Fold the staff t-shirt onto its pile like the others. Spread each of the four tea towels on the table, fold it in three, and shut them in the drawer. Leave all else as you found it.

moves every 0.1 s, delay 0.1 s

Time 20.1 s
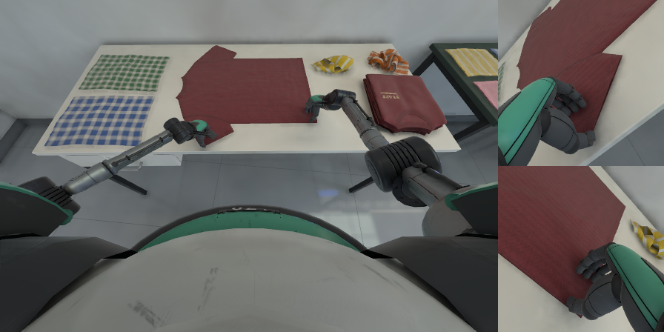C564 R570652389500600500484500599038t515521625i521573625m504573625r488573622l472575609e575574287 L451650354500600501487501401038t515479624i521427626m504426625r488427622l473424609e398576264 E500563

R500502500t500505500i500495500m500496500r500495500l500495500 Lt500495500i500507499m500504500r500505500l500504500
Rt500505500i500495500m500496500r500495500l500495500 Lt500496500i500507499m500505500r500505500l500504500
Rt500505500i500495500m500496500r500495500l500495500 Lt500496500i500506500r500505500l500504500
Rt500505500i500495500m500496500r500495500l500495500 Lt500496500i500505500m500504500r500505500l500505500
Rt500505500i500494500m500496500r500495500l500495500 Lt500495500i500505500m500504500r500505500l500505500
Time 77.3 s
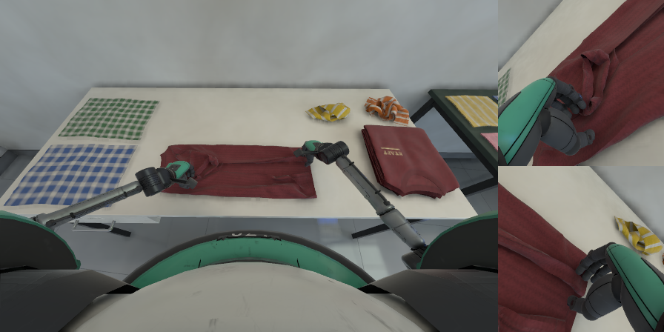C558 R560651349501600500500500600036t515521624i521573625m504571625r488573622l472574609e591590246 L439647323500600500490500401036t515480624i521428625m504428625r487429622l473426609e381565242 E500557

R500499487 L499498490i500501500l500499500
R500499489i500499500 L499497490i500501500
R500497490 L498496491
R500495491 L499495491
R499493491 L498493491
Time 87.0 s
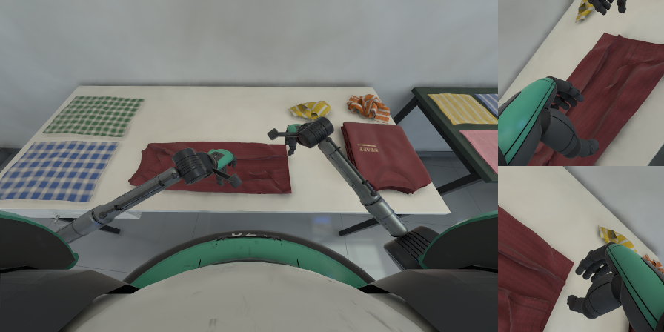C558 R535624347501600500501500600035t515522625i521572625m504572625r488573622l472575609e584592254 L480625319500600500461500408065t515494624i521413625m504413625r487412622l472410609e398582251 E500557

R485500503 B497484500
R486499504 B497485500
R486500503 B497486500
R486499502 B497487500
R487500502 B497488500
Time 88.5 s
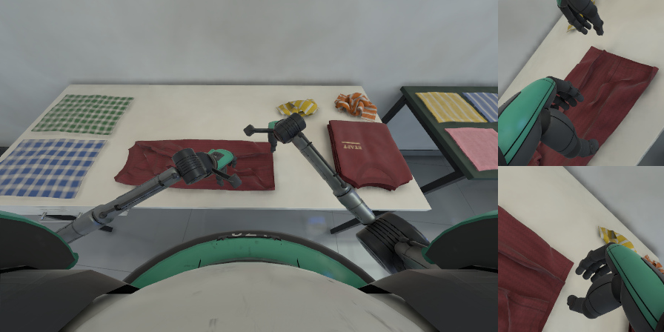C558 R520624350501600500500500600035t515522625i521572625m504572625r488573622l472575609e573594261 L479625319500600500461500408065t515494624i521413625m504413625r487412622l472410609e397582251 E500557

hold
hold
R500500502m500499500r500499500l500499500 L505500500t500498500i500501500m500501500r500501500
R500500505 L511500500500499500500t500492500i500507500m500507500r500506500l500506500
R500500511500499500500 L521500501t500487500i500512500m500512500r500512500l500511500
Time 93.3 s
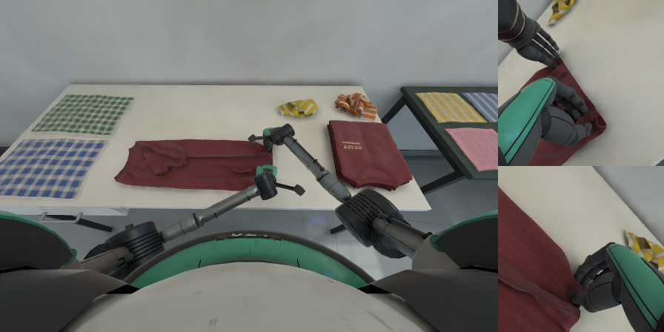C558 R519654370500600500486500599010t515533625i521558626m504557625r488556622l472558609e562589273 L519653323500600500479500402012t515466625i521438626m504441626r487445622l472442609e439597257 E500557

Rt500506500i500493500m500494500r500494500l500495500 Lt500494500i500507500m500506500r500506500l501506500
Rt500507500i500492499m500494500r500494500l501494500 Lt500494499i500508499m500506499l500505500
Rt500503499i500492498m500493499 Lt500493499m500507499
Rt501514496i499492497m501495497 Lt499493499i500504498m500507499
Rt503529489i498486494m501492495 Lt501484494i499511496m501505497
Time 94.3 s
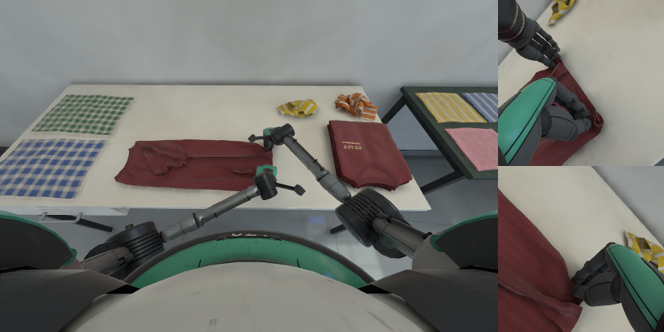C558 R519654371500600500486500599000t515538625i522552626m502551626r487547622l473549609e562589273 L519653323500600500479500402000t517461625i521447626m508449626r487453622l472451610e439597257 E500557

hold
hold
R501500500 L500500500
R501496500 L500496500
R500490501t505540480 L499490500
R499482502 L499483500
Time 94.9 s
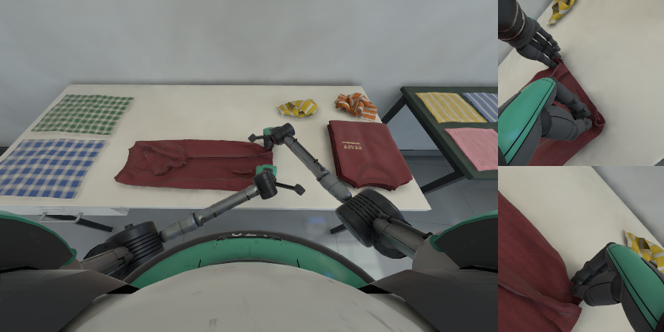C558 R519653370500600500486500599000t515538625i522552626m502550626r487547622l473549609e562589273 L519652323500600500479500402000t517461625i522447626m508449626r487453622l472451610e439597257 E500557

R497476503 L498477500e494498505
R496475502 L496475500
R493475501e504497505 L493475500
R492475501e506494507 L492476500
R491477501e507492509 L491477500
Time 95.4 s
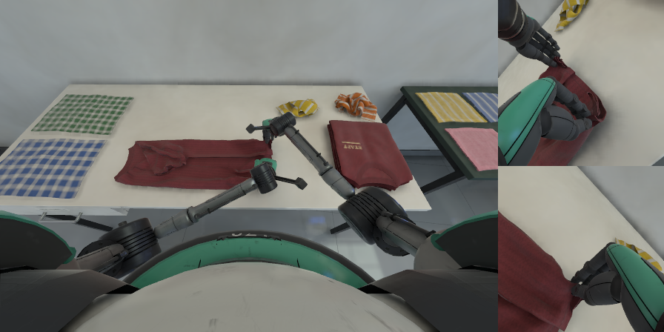C558 R517641371500600500486500599000t515538625i522552626m502551626r487547622l473549609e564588274 L517640323500600500479500402000t517461625i522447626m508449626r487453622l472451610e436596258 E500557

R491480500e504493508 L490479500
R492485500 L492485500
R494490500 L495490501
R497495500 L497495500
L499498500
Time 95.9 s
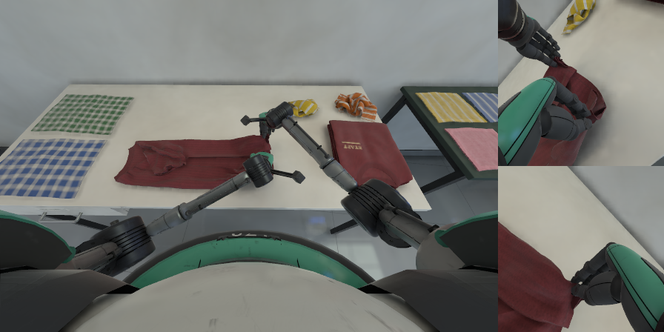C558 R513633372500600500486500599000t514539625i522552626m502551626r487547622l473549609e565586277 L513632323500600500479500402000t517461625i522447626m508449626r487453622l472451610e432596259 E500557

hold
hold
hold
R498496501 L499497499
R496492502 L497492499
R493484505 L493485498
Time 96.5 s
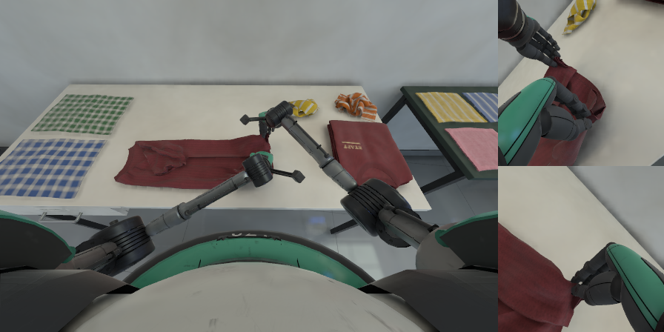C558 R512632372500600500486500599000t514539625i522552626m502551626r487547622l473549609e565586278 L512631323500600500479500402000t517461625i522447626m508449626r487453622l472451610e432595259 E500557

R490478506e498490513 L489479497
R485473507e499485517 L485473496
R483471508e495485518 L482471496
R480471508500498500500 L480471496500501500500
R478473506500496500500 L478473497500503500500
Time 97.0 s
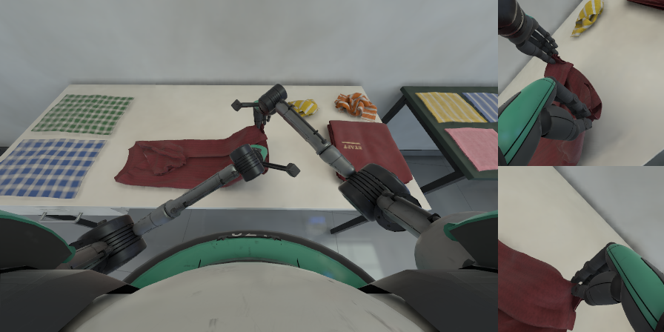C558 R505619376500600500485500599000t514539625i522552626m502551626r487547622l473549609e562580285 L504618321500600500479500402000t517461625i522447626m508449626r487453622l472451610e426594259 E500557

R475474506500494500500 L476474497500504500500
R474476505500493500500 L474476498500505501500
R474478504500493500500 L474479498500505501500
R477482503500494500500 L477482499499504500500
R483487502500495500500 L483488499499503500500
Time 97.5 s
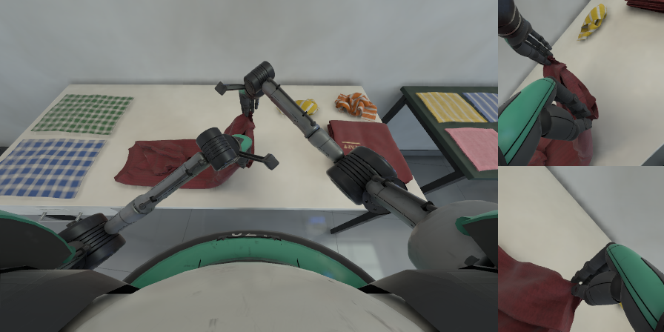C558 R493608378500600500475500597000t515539625i522552626m502551626r487547622l473549609e556575290 L493607320500600501472501404000t517461625i522447626m508449626r487453622l472451610e417591259 E500557

R490492501 L489493499
R496497501 L495497499
hold
hold
hold
B500502500
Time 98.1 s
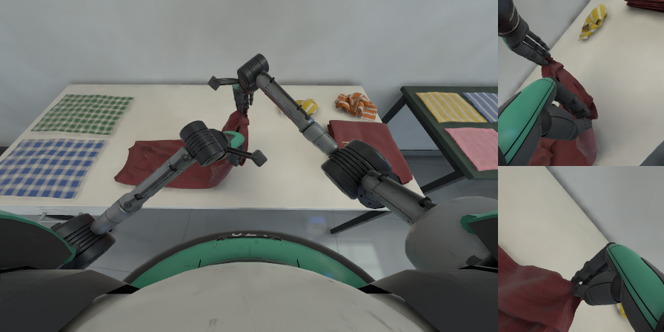C558 R489606378500600500471500596000t515539625i522552626m502551626r487547622l473549609e552572292 L489604320500600500470500405000t517461625i522447626m508449626r487453622l472451610e413590258 E500557

B500506500
R499500499500499500500 B500514500
B501523500
B501531500
B501538500
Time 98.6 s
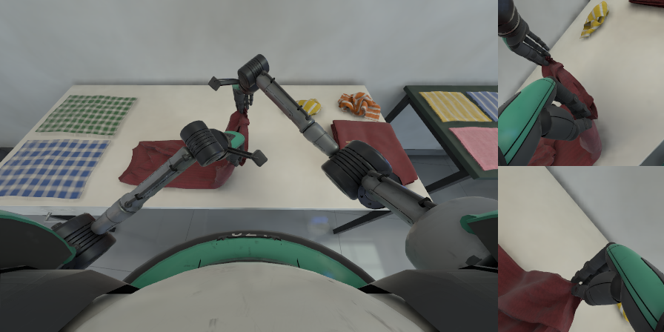C558 R489606378499600500471500596000t515539625i522552626m502551626r487547622l473549609e551572292 L489604320499600500470500405000t517461625i522447626m508449626r487453622l472451610e412590258 E500557

B501545500
R499499500 B502550500
B502554500
B501558500
B501561500
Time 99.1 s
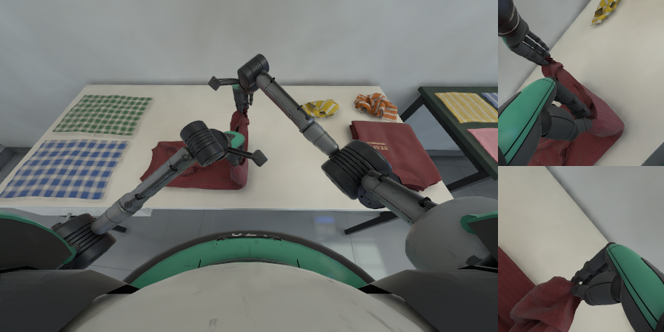C558 R489606378500600500471500596000t515539625i522552626m502551626r487547622l473549609e552572292 L489604320500600500470500405000t517461625i522447626m508449626r487453622l472451610e412590258 E500557

B502562500
B502561500
L500500501500501500500 B502560500
B501558500
B502555500
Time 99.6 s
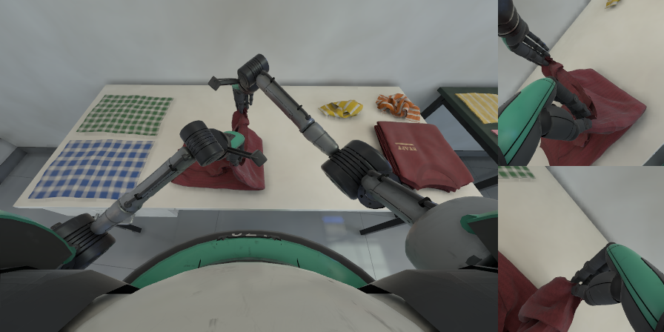C558 R489606378500600500471500596000t515539625i522552626m502551626r487547622l473549609e555572292 L489605320500600500470500405000t517461625i522447626m508449626r487453622l472451610e416590258 E500557

B501550500
L501499499 B501544500
B501538500
B501531500
B501524500
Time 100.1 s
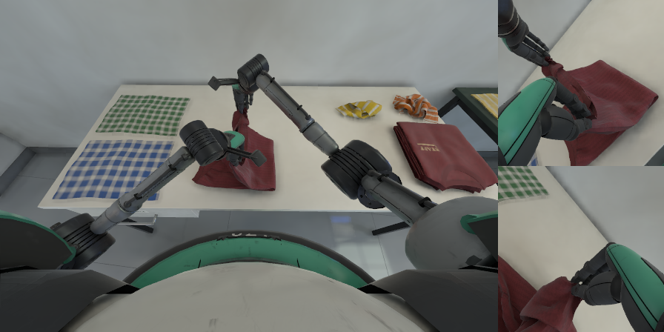C558 R490606378500600500471500596000t515539625i522552626m502551626r487547622l473549609e553572292 L489604320500600500469500405000t517461625i522447626m508449626r487453622l472451610e413590258 E500557

B500515500
B500507500
hold
hold
hold
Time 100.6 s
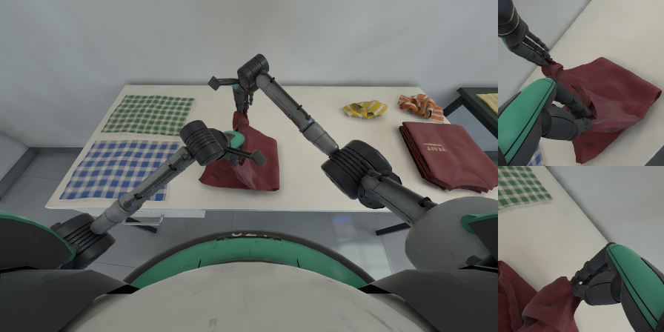C558 R489606378500600500471500596000t515539625i522552626m502551626r487547622l473549609e552572292 L489604320500600500469500405000t517461625i522447626m508449626r487453622l472451610e413589258 E500557

hold
hold
hold
hold
hold
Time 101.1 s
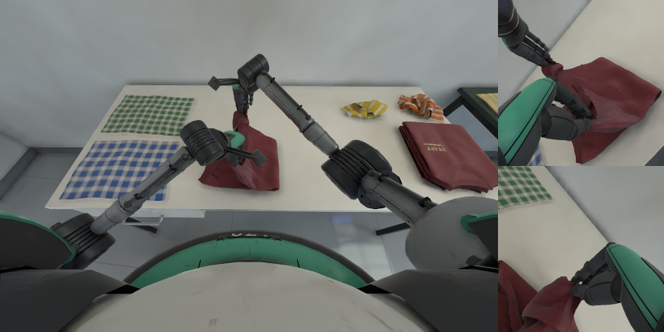C558 R489606378500600500471500596000t515539625i522552626m502551626r487547622l473549609e553572292 L489604320500600500469500405000t517461625i522447626m508449626r487453622l472451610e413589258 E500557

hold
hold
hold
hold
hold
hold
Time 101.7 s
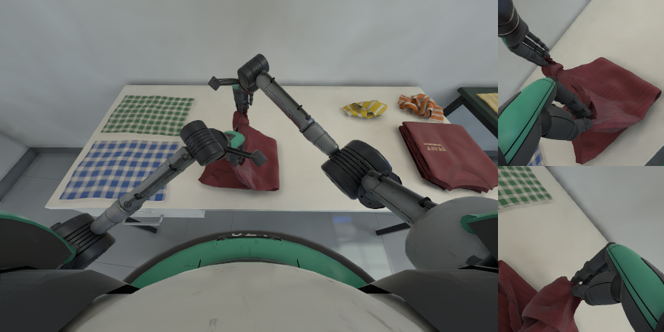C558 R489606378500600500471500596000t515539625i522552626m502551626r487547622l473549609e552572292 L489604320500600500469500405000t517461625i522447626m508449626r487453622l472451610e412589258 E500557

L500499500
R500499500e500502501 Le501503502
Re501505502 Le502506504
R500499500e501508503 Le502510505
Re501510504 Le503511507
Re501511504 L500498500e504513509
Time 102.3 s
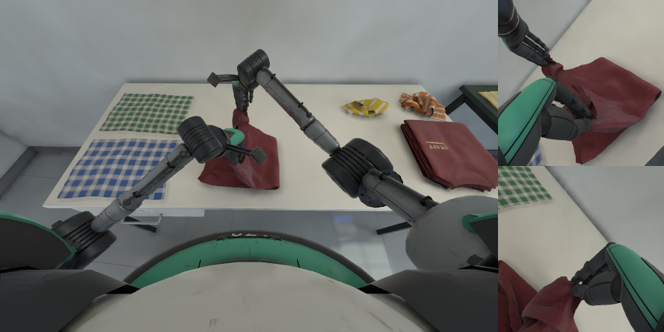C559 R489603378500600500471500596000t515539625i522552626m502551626r487547622l473549609e552571292 L489602319500600500469500405000t517461625i522447626m508449626r487453622l472451610e413589259 E500557

R500498499e501513505 Le505515510
Re501514506 Le506517512
Re500515507 Le507519513
Re500516508 Le508520515
Re500517508 Le509520517
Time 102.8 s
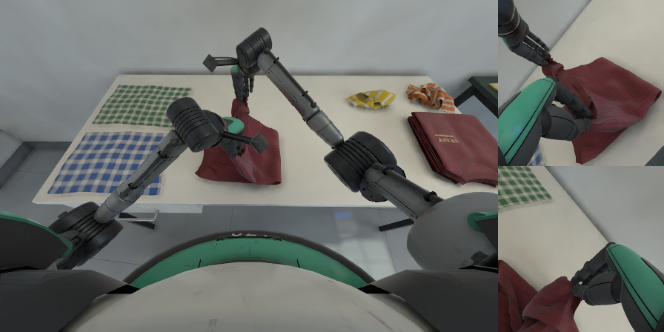C560 R489592375500600500471500596000t515539625i522552626m502551626r487547622l473549609e553569293 L489591317500600500469500405000t517461625i522447626m508449626r487453622l472451610e416588263 E500557

Re499517509 Le510521518
Re499517509 Le511521519
Re499517510 Le512520519
Re499517510 Le512519520
Re499516510 Le512518521
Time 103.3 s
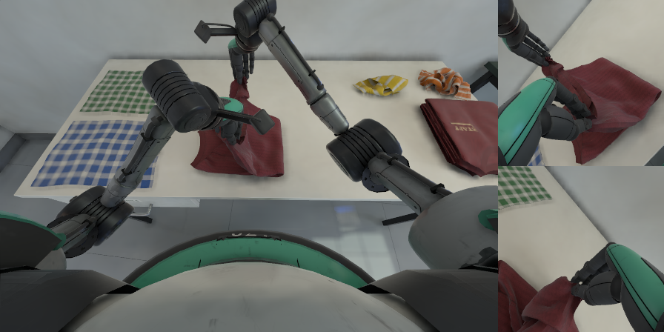C562 R489579372500600500471500596000t515539625i522552626m502551626r487547622l473549609e553565294 L489578313500600500469500405000t517461625i522447626m508449626r487453622l472451610e421586268 E500557

Re499515510 L501499500e501508527
R500500499e498514509 Le487494533
Re498513508 Le480486534
Re498512508 L499500500e482486528
R500500500e499509507 Le487490522
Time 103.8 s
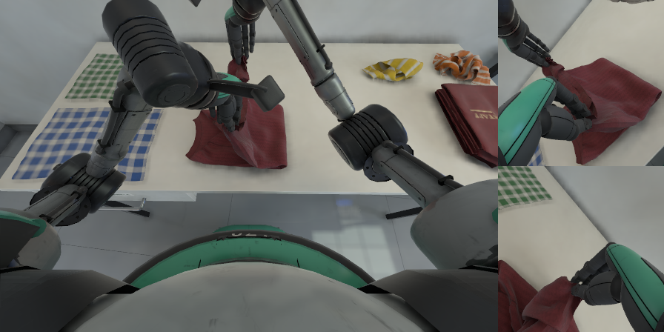C564 R489569368500600500471500596000t515539625i522552626m502551626r487547622l473549609e552562295 L489567309500600500469500405000t517461625i522447626m508449626r487453622l472451610e417574279 E500557

Re499508506 L500500500e491492517
R500500500 Le494494512
L500501500
hold
hold
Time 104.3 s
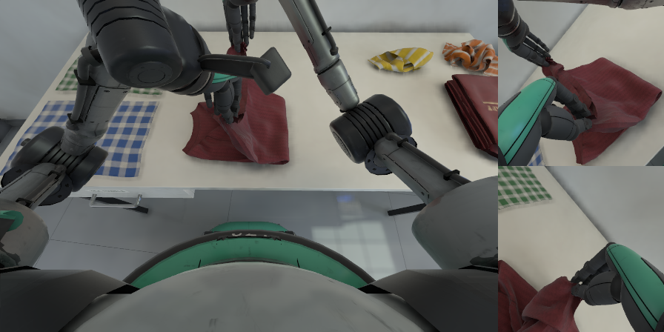C565 R489564366500600500471500596000t515539625i522552626m502551626r487547622l473549609e551560295 L489563308500600500469500405000t517461625i522447626m508449626r487453622l472451610e414567283 E500557

hold
hold
hold
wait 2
R497503500 L497502500499501501500e493497502
R494507500500499500500e502500503 L494506501498502501500e486494499
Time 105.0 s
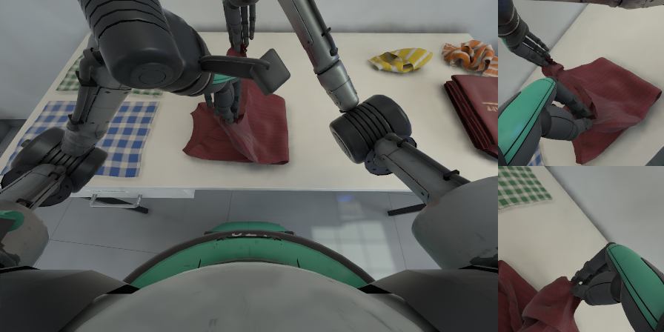C565 R489565366500600500471500596000t515539625i522552626m502551626r487547622l473549609e551560295 L489563308500600500469500405000t517461625i522447626m508449626r487453622l472451610e413567283 E500557

R487513500500498500500e504498503 L487512502495504502500e476492493
R482517501500497500500e503495503 L482517503493507503500e468488486
R477524500500496500500e499497502 L477523503491509504500e463487481
R475526500500495500500e494501500 L474526503490510504500
R474528500500495500500e488504497 L474528503491509503500
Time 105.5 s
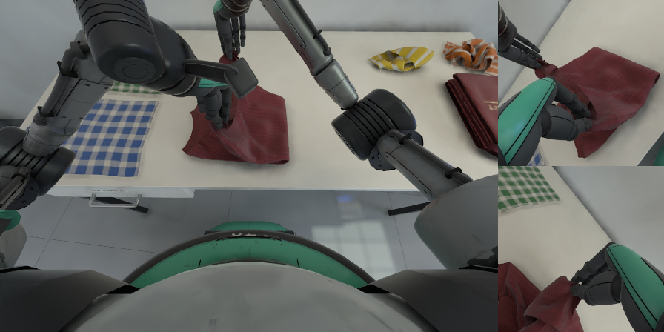C566 R482571366500600500467500594000t515539625i522552626m502551626r487547622l473549609e552558296 L482570308495599491461490409000t517461625i522447626m508449626r487453622l472451610e401561278 E500557

R474529501500496500500 L475529504492508503500
R474529500500496500500e486503497 L475529503495506502500
R475530500500497501500e491498500 L475530502498504501500
R476531500501497501500e494494503 L475531502500503500500
R477531500e493490503 L477531502501502499500e481496468
